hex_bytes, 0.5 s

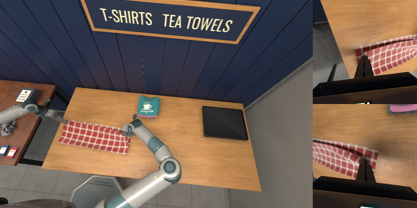R -192 1097 315, -38 92 6, 91 38 -17, 3. L -685 1094 407, 37 93 -7, 91 -38 -16, 2. Base. Camera 1970, 3 88 47, 100 -4 0

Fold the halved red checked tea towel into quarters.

90688F962800800800F5990E76796D800800800FFF800800800
